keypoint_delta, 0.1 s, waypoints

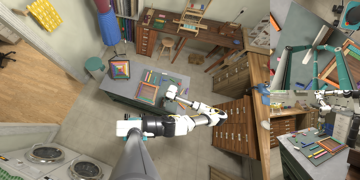R 373 1096 299, 8 100 -5, -94 9 32, 17, tips 0 -18 199, 10 8 198, -10 8 198. Base. Camera 1165, -1 93 36, 100 1 0

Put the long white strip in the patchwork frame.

R453498529503496497531497487t500506499i497496499m503496499 B500500500
